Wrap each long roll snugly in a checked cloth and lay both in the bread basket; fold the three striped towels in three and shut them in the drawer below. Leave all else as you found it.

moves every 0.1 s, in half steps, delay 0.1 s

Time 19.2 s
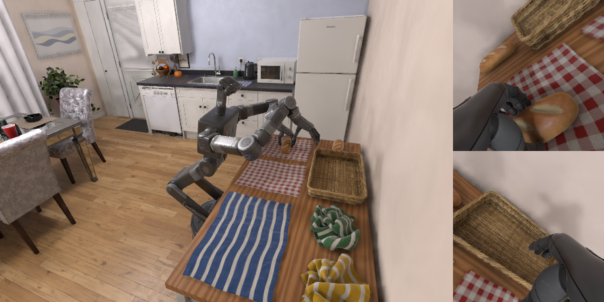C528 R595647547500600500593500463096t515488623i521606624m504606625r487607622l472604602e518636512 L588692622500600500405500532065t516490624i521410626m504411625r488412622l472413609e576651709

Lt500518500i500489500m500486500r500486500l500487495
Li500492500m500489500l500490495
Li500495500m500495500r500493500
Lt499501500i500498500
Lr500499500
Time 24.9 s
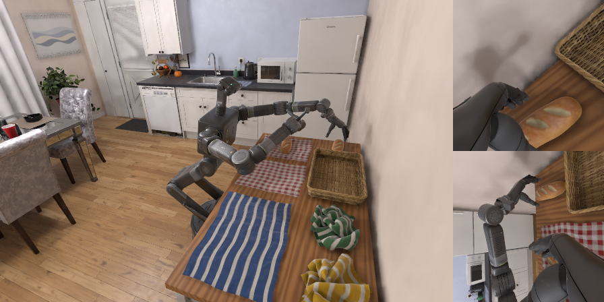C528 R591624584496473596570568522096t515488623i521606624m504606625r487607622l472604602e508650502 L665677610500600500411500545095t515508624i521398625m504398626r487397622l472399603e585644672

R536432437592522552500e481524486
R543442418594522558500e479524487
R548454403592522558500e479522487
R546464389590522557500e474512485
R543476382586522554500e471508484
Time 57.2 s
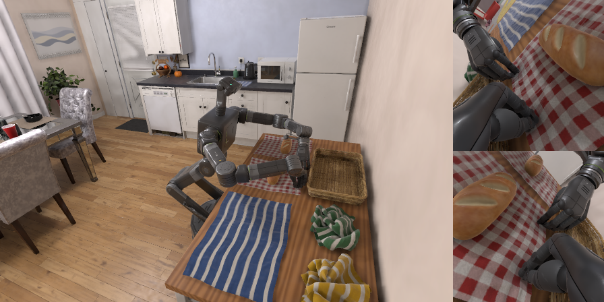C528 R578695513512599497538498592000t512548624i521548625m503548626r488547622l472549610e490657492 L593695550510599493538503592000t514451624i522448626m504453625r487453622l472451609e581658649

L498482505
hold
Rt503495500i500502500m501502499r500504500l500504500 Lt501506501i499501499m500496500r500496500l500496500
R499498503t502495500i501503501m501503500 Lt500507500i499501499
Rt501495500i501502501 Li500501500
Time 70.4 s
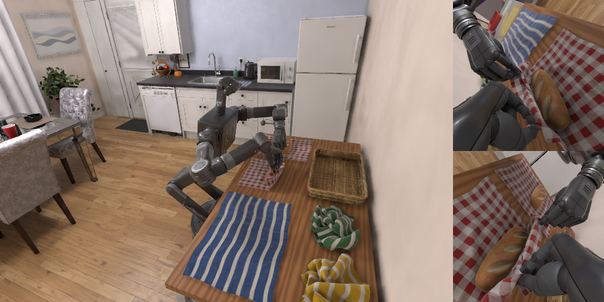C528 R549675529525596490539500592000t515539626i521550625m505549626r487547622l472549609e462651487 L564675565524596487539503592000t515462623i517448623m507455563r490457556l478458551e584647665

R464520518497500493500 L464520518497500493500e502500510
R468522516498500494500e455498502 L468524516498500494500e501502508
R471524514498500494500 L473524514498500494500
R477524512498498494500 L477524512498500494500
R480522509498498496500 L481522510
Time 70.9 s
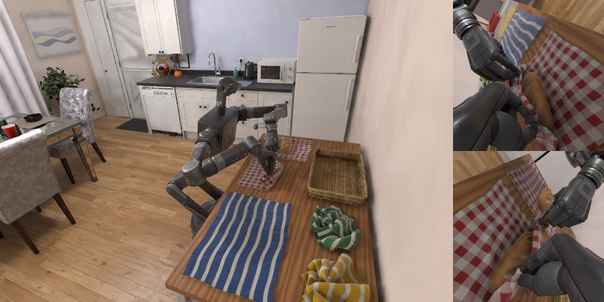C528 R542681533531594488539500592000t515539626i521550625m505549626r487547622l472549609e451651487 L556681568529594485539503592000t515462623i517448623m507455563r490457556l478458551e585648667

R485516506499500498500 L484518509497500499500
R492508506
L497502503499500498500
hold
hold
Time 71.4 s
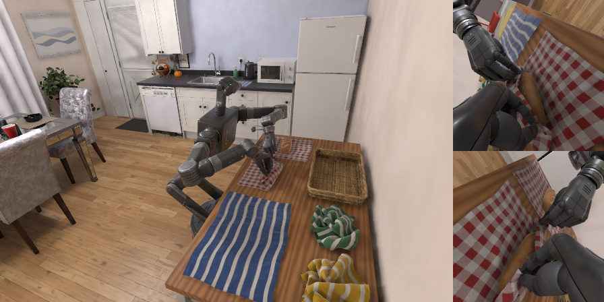C528 R540684533531594487538500592000t515539626i521550625m505549626r487547622l472549609e448651488 L555684568530594484539503592000t515462623i517448623m507455563r490457556l478458551e585649667

hold
R497502503 L493506505
R494508502497500499500 L488512507
R493510503 L486518508
R493510503 L489516509
L492512508
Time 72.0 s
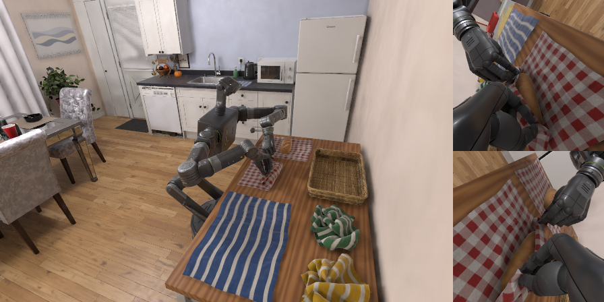C528 R539686533532594486539500592000t515539626i521550625m505549626r487547622l472549609e447652488 L553687569530594484539503592000t515462623i517448623m507455563r490457556l478458551e585651668

hold
hold
R499498503
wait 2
R497498499t501519493i499494497m499496497r500503500l499503501 L498496505t501491497i501507497m500500501r500500501
R494496496t500502498i500509501m499511500r500511501l497513502 L499496507t500504500i499493501m500500504r500501504l501501503
R493496494t500482499i500524501m499523500r498525501l498526501 L499496509t500519502i498478502m500501508r500502508l501502507
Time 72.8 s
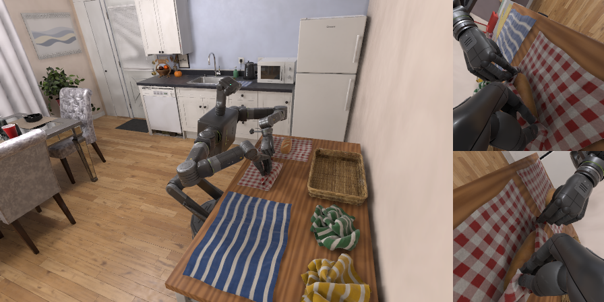C528 R538686533532594486538500592000t514539625i521551626m504550625r487550622l471553610e446652488 L552688570530594484539503592000t515462623i517447623m507455564r490458557l478459552e585651668

R494494496t501474499i500529500m500526500r500532501l500527500 L499496509t500525502i498473502m500501509r500501506l500502505
R494494496i500524498r501522499 L498496510
R495494498501500502500i500512498m501512499r501511498l501510498 L498494510501500502500m500500504r500500502l500500502
R493494499l502505499 L498494510r500500502
R493494499501500502500t500499500m500504500 L499494507501500502500r500500502
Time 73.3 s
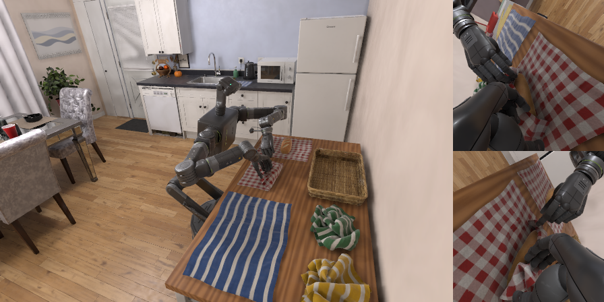C528 R537686531531594487539500592051t515513624i521580625m504579625r487580621l472582609e444651488 L552687572530594484539503592033t515486624i515420625m507456574r490459564l478461558e585651670

R492492497501500502500 L497494508501500502500l501500501
R492492497502500504500 L497492508502500504500r500501501
R493492499 L497492508
R494492501501500502500 L498492505
L498494505
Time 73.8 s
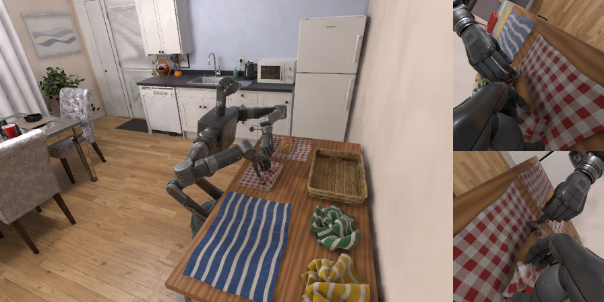C528 R535684530529595488538500592052t515513624i521580625m504580625r487581621l473583609e443651489 L551686573528595485539503592034t515487624i515420625m507456574r490460566l479461559e585651671

R496496502
hold
hold
hold
R484490503503500507500 L488488507503500507500
R465482504505500513500 L474480515506500515500
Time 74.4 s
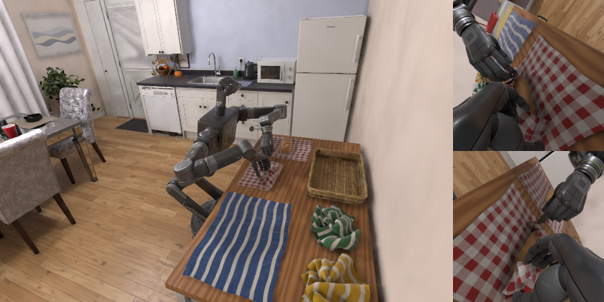C528 R535684530529595488538500592052t515513624i521580625m504580625r487581621l473583609e443651489 L551686573527595485539503592034t515487624i515420625m507456574r490460566l479461559e585650671

R446482506508500518500 L459476522507500521500
R435490510508500523500 L450484526508500523500
R434502513508500525500 L446498527508502523500e500500500
R435514515508500523500 L446514527507502521500
R442528516508500518500 L448526526506502519500
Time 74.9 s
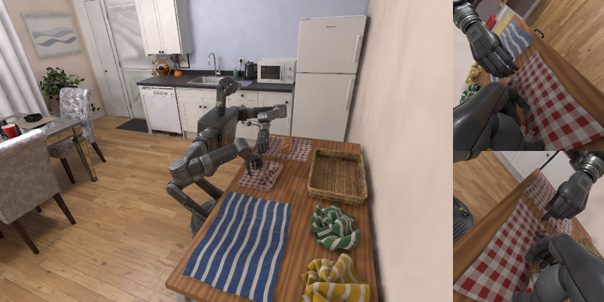C528 R520683532512599495538500592052t515513624i521580625m504580625r487581621l473583609e435650491 L540683579510599491539504592034t515487624i515420625m507456574r490460566l479461559e585650671

R448534516506500515500 L452532525505500517500
R459536515505500513500 L459534522505500513500
R470532511503500512500 L470532517504500509500
R483518507 L482518510
hold
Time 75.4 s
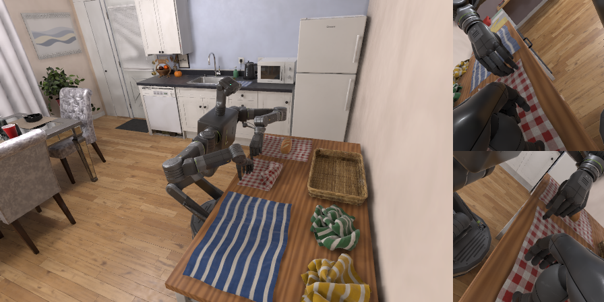C528 R509691535500600499538501592052t515513624i521580625m504580625r487581621l473583609e429649493 L529691584499600495538505592034t515487624i515420625m507456574r490460566l479461559e585656671

hold
hold
R503506503 L501508502
R507516506 L501516502
R509520507 L501522502
R509520507 L501520502
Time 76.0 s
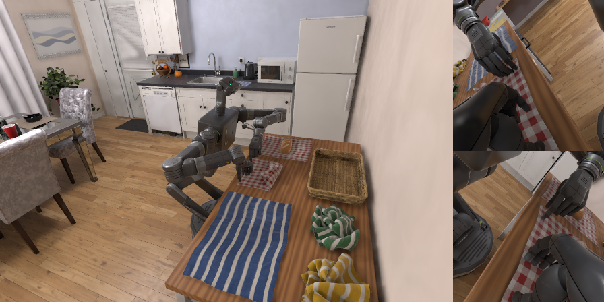C528 R509693536500600499538501592052t515513624i521580625m504580625r487581621l473583609e430649493 L529693584498600495538505592034t515487624i515420625m507456574r490460566l479461559e585658672

R509520505 L501520502
R507518506 L501518502
R504510505 L499514503
R503510501
hold
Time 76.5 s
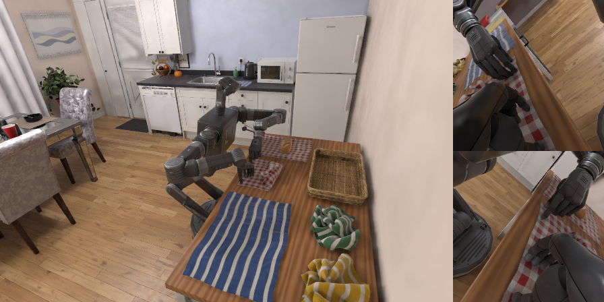C528 R511696537500600499538501592052t515512624i521578625m504579625r487581621l473583609e432650492 L529696584499600496538504592034t514487624i515420625m507456574r490460566l479461559e584659671

Rt500502500i500503501m500502501 L503512501499500503500
hold
Rt499503500m500503501
Rt500506500i500496500m500496500r500495500l500496500 Lt501495500i500505500
R503510501i500495500
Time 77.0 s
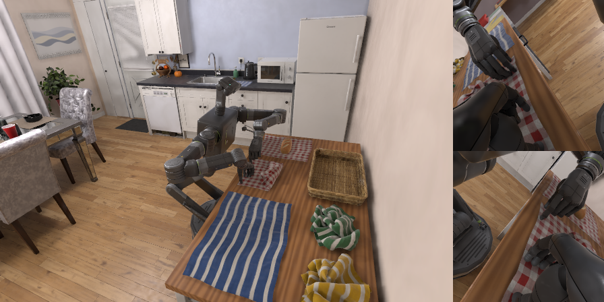C528 R511696537500600500538500592051t515513624i521578625m504579625r487580621l473582609e431650492 L529696584499600496538504592034t514487624i515421625m507456574r490460566l479461559e585659671

R503510503m500495500r500495500l500496500 L503512501i500505500
Rt500505500i500495500m500495500r500495500l500496500 L502512499t501495500i500505500
Rt500505500i500495500m500496500r500495500l500496500 L501512497496500502500i500505500
R502510499t500505500m500495500r500495500l500496500 Lt501500500i500505500
Rt500505500i500496500m500495500r500495500l500496500 L501512497i500505500
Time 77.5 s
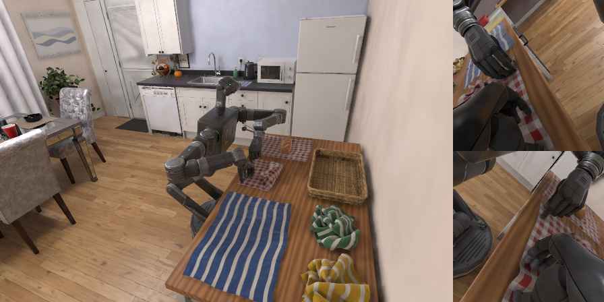C528 R512696537500600500538500592042t515516625i522574625m504572625r487571621l473576609e432650492 L529696584499600496538504592030t514487624i515429625m507456574r490460566l479461559e585659671

R502510499t500505500i499495500m500496500r500495500l499496500 Li500505500
R501510502t500506500m500495500r500495500l499496500 L501512497i500505500
Rt500506500m500495500r500495500l500496500 Li500505500
Rt500507500i500495500m500495500r500495500l500495500 Li500505500
R502510499t500507500m500495500r500495500l500495500 L500512500i500505500
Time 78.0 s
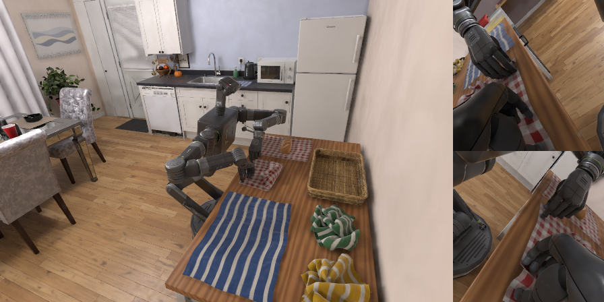C528 R512696538500600499538501592034t514520625i521571625m504566625r487564621l473569609e432650492 L529696583499600496538504592028t515489624i515437626m507456574r490460566l479461559e585659670

Rt501507500i500495500m500495500r500495500l500495500 L499512498i500505500
R502510499t501508500i500495500m500494500r500495500l500494500 L499512498497500503500i500505500
R500510500t500508500i500494500m500494500r500495500l500494500 L501512497t501497501i501505500
R500512500t500508499i500494499m500494499r500495500l500494500 Li501506500
R500512500t500508499i500493499m500499499r500495500l500494500 L501512497496500502500i501506500
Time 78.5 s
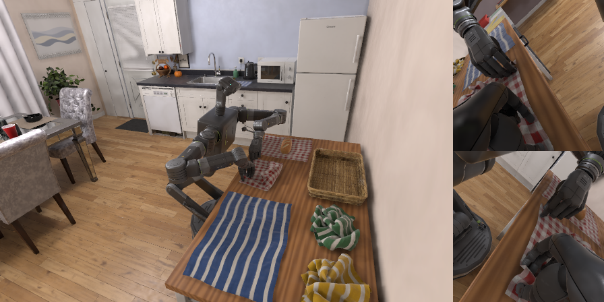C528 R512696539501600499538500592020t514528625i521566626m504561626r487556621l472560609e433650492 L528696583498600496538504592025t514490624i516444626m507456574r490460566l479461559e585659670

Rt501507499r500495500l500494500 Li501506499
R500510500t501506500i500499500r500495500l500494500 Li501506498
Rt501505500r500495500l500494500 L500514500t500493500i500503499
R500510500t500505500r501496500l500494500 L499514498t501486499i501507497m500500499r500500499l500500499
Rt500506500 L499514498495502504500t501480498i502512495m500500497r500500497l500500497
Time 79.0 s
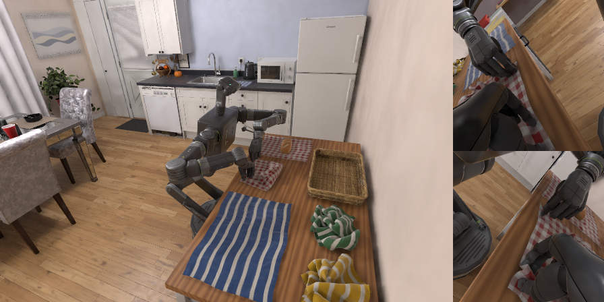C528 R512696539500600499539501592013t515535625i521565625m504561625r487548622l472551610e433650491 L528696582499600496538504592020t514489624i517452624m507456574r490460566l479461559e585659669

R501510502t500507499 Lt502478497i503514494
Rt500508499r500499500 Lt502481498m500500497r500500497
Rt500509499 L500512500496500502500t502487498i501506497m500500497r500500497l501499498
Ri500501500 L500510500m500500497l501499498
Rt501506499 Lt502488498i501506497m500500497r500500497l500499498
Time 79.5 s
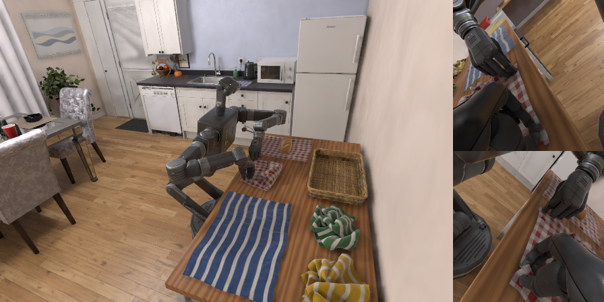C528 R512696539500600499539501592007t514541625i521564625m504561625r488547622l472549610e433650491 L528696582498600494539506592000t514473622i519463620m507456569r490460561l479460555e584660670

Rt501505499i500499500r500509500l500505500 Lt502487498m500500497l500500498
Rt502510496i500495499m500498499r500511500l500511500 Lm500500497r500499497l500500498
Rt502515494i500492498m500496499 Lt502486497m500500497l500499498
Rt502516493i500492498r500504500 L501506497t502489498i500502499m500500499l500500499
L500498496500500500500t502500500i498485504m500500503r500500502l500500502
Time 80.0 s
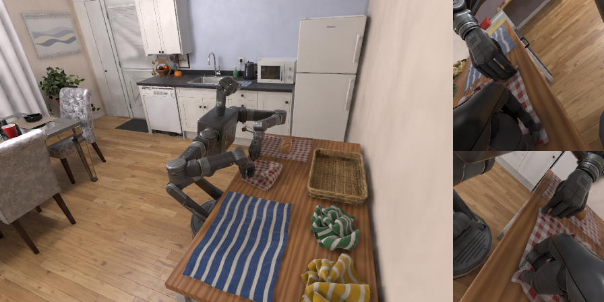C528 R512696539500600499538501592000t516548623i521561624m504559625r488557622l472559610e434650491 L528696582498600494538506592000t514471623i519462621m507456564r490459557l478459552e584660670

L499490494502500499500t501512502i497469506m500501507r500501507l500501503
R499508498 L499482494504500498500t501517501i496460504m500500509r500501505l500502506
L500476496t500514501i497471500
L500476496504500498500t500507500i498484498r500500502l501501504
L498480496
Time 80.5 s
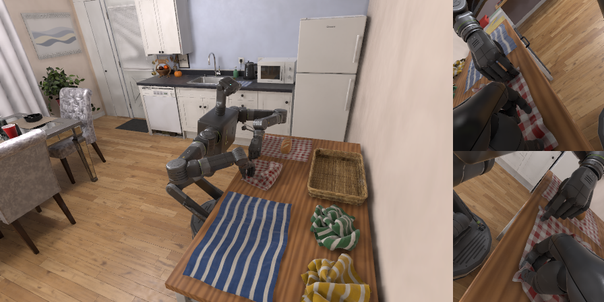C528 R512696539500600500538500592000t515549622i522562625m504559625r488557622l472560610e433650491 L528692581499600497539503592032t515486624i516422625m507456574r490460563l478461559e585657667

Li499498500r500500502
Lr500500502
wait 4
L503500501
L504502500
hold
